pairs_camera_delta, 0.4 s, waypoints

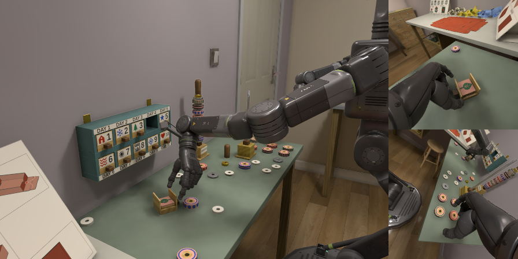R 483 -37 1378, 1 96 29, -72 21 -66, 45, tips 15 6 124, 15 88 125, 6 44 74, -10 40 66, -21 39 59. L -59 191 900, -40 91 4, -47 -25 84, 45, tips 16 -6 124, 15 -87 125, 7 -44 74, -10 -40 66, -21 -39 59. Base. Camera 499, -1 -96 -29

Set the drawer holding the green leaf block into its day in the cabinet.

R: position x=+0 y=+0 z=+0 grip=+1 thumb thumb_x=+0 thumb_y=+0 thumb_z=+0 index index_x=+0 index_y=+0 index_z=+0 middle middle_x=+0 middle_y=+0 middle_z=+0 ring ring_x=+0 ring_y=+0 ring_z=+0 little little_x=+0 little_y=+0 little_z=+0 | L: position x=-16 y=+42 z=+5 rotation rx=+0.0 ry=-0.4 rz=-0.1 grip=+1 thumb thumb_x=+0 thumb_y=+0 thumb_z=+0 index index_x=+0 index_y=+0 index_z=+0 middle middle_x=+0 middle_y=+0 middle_z=+0 ring ring_x=+0 ring_y=+0 ring_z=-1 little little_x=+0 little_y=+0 little_z=+0 | base forward=+0 left=+0 turn_left=+0.0
